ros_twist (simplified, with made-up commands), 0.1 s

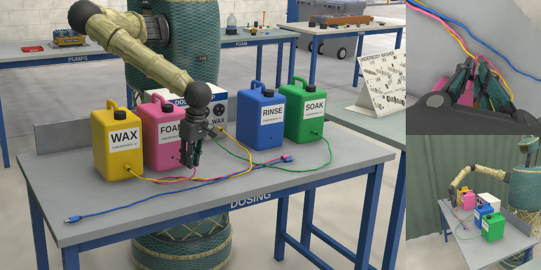R 768 -390 81, -14 -4 -99, 26 -97 0, 16. Base. Camera 2030 -1114 719, -80 49 -35, 52 85 1

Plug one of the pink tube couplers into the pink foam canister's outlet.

twist: {linear: {x: -0.069, y: 0.009, z: -0.051}, angular: {x: -0.01, y: 0.00, z: -0.73}}
gripper: {position: 0.000}
cmd_vel: {linear: {x: 0.000, y: 0.000}, angular: {z: 0.00}}
